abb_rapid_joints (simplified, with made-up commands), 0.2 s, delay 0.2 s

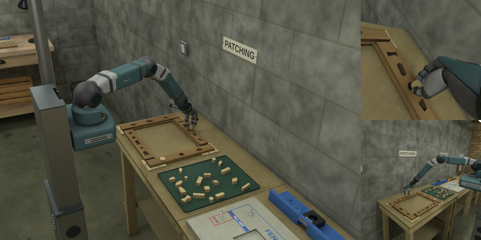R joints -23 79 63 2 2, 705 287 55, -1 2 -100, 93 36 0, 19, tips 15 27 124, 21 60 126, 4 61 126. Torso joints 862. Base. Camera -255 -1377 1073, 42 78 -46, 88 -47 0
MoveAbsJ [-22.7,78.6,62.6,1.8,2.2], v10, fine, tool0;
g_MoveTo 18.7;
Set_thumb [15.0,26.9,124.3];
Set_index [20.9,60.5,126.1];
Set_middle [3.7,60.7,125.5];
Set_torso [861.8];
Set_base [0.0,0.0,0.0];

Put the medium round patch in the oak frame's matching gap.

MoveAbsJ [-23.0,80.1,61.0,1.9,1.9], v40, fine, tool0;
g_MoveTo 3.9;
Set_thumb [15.9,33.6,122.8];
Set_index [20.5,54.7,124.4];
Set_middle [3.8,60.1,125.4];
